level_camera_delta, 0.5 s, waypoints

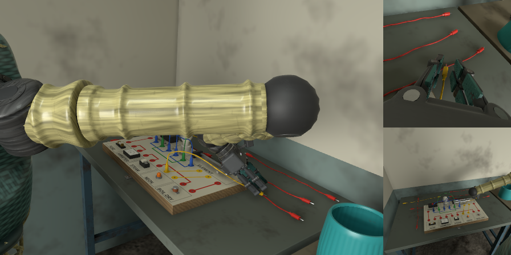R 246 527 983, 72 68 -14, -19 0 -98, 26. Base. Camera 566, 2 33 95, 100 -5 0

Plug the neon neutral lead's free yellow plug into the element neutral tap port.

R500504501500500498474 B500500500
